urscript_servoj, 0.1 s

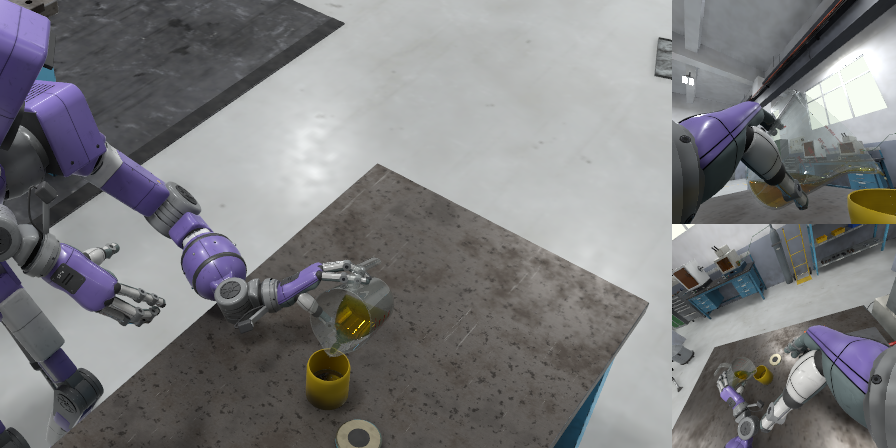R joints 120 36 -46 111 -101 88 -73, 505 -12 413, 1 79 -61, 95 -21 -25, 96, tips 15 -12 123, 21 106 124, 4 106 125, -13 107 122. L joints 52 34 -30 92 -66 -61 118, 658 356 136, 89 34 -30, -11 -50 -86, 96, tips 15 13 123, 21 -105 124, 4 -103 126, -12 -98 122. Torso joints 372. Camera 1284 -636 1471, -40 60 -69, 80 60 5
servoj([2.0964, 0.6298, -0.7981, 1.9376, -1.7700, 1.5411, -1.2801]) # right
rq_move(0) # right
set_thumb([0.015, -0.012, 0.123]) # right
set_index([0.021, 0.106, 0.124]) # right
set_middle([0.004, 0.106, 0.125]) # right
set_ring([-0.013, 0.107, 0.122]) # right
servoj([0.9122, 0.6001, -0.5170, 1.6034, -1.1478, -1.0701, 2.0619]) # left
rq_move(0) # left
set_thumb([0.015, 0.013, 0.123]) # left
set_index([0.021, -0.105, 0.124]) # left
set_middle([0.004, -0.103, 0.126]) # left
set_ring([-0.012, -0.098, 0.122]) # left
set_torso([0.372])

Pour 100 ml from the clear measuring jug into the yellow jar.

servoj([2.0964, 0.6303, -0.7977, 1.9387, -1.7697, 1.5412, -1.2794]) # right
servoj([0.9122, 0.5994, -0.5164, 1.6068, -1.1479, -1.0714, 2.0587]) # left
rq_move(23) # left
set_thumb([0.017, -0.023, 0.128]) # left
set_index([0.021, -0.087, 0.128]) # left
set_middle([0.004, -0.093, 0.126]) # left
set_ring([-0.012, -0.094, 0.123]) # left
